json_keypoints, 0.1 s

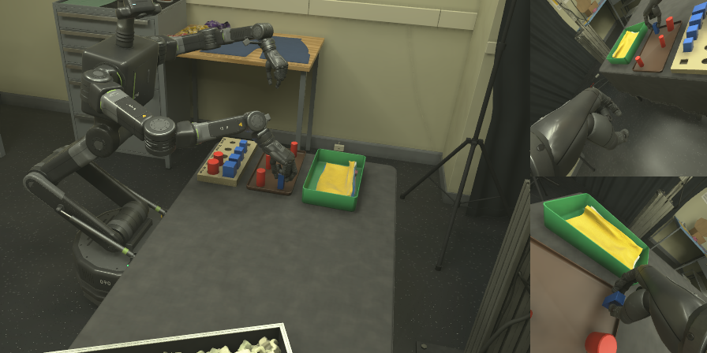R 699 -176 52, 0 1 -100, 100 -4 0, 21, tips 15 28 125, 24 63 126, 7 66 125, -10 41 66, -21 39 59. L 544 346 183, 0 0 -100, -81 59 0, 16, tips 15 -25 124, 16 -68 126, 6 -44 74, -10 -40 66, -21 -39 60. Base. Camera 964 -1642 932, -19 84 -51, 97 24 4
{"right": {"points": [699.0, -176.7, 171.8, 678.7, -175.1, 51.7, 720.0, -176.7, 51.8], "thumb": [15.3, 28.2, 124.6], "index": [24.0, 63.3, 125.7], "middle": [6.5, 65.8, 125.3], "ring": [-9.9, 40.6, 66.0], "little": [-20.9, 39.4, 59.4]}, "left": {"points": [543.5, 346.7, 302.7, 529.2, 357.0, 182.6, 558.3, 335.6, 182.7], "thumb": [14.9, -24.8, 124.0], "index": [15.5, -68.2, 125.7], "middle": [6.4, -43.6, 74.4], "ring": [-9.9, -40.1, 66.1], "little": [-21.1, -39.4, 59.8]}, "base": [0.0, 0.0, 0.000]}

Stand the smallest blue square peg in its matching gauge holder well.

{"right": {"points": [699.0, -176.8, 171.9, 683.7, -175.4, 51.8, 715.2, -176.6, 52.0], "thumb": [15.3, 33.2, 124.6], "index": [24.0, 58.0, 125.0], "middle": [6.5, 60.8, 125.3], "ring": [-10.0, 40.7, 65.9], "little": [-21.4, 39.4, 58.7]}, "left": {"points": [543.6, 346.6, 302.6, 529.3, 356.9, 182.5, 558.6, 335.4, 182.7], "thumb": [14.9, -24.9, 124.0], "index": [14.6, -68.5, 124.8], "middle": [5.7, -44.0, 74.4], "ring": [-10.0, -40.0, 66.0], "little": [-21.7, -39.4, 59.2]}}
